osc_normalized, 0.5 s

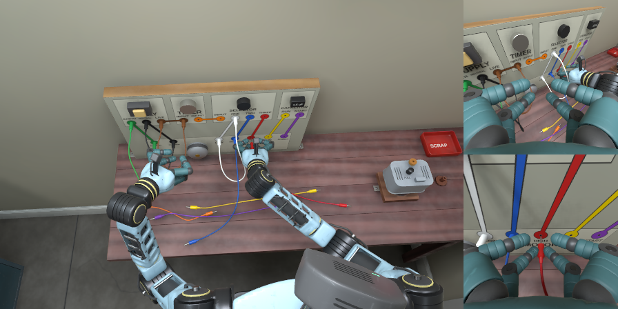R 616 63 939, 88 0 -47, 0 -100 0, 25, tips 19 -21 109, 19 21 110, -19 12 132, -19 -11 132. L 471 286 1140, 78 -45 -43, -50 -87 0, 25, tips 19 20 109, 19 -21 109, -19 -17 131, -19 17 131. Base. Camera 29 167 1996, 46 -3 -89, -6 -100 0

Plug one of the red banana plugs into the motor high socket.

[0.062, 0.003, 0.001, 0.000, 0.000, 0.000, 0.55, 0.000, 0.000, 0.000, 0.000, 0.000, 0.000, 0.000, 0.000, 0.000, 0.000, 0.000, 0.000, 0.000, 0.000, 0.000, 0.000, 0.000, 0.000, 0.55, 0.000, 0.000, 0.000, 0.000, 0.000, 0.000, 0.000, 0.000, 0.000, 0.000, 0.000, 0.000, 0.000, 0.000, 0.000]
